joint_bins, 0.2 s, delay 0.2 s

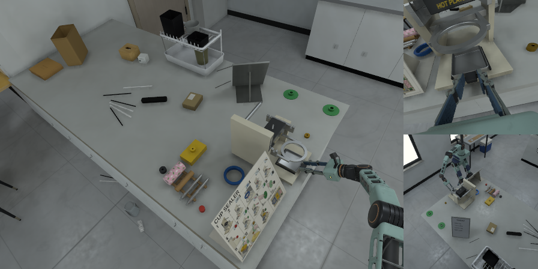R joints 75 78 3 53 66 56 61, 439 -617 50, 82 1 -58, 1 -100 0, 36. Torso joints 371. Base. Camera 334 174 1243, 46 -42 -78, -77 -63 -11

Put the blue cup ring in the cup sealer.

128 128 128 128 128 128 128 93 128 128 128 128
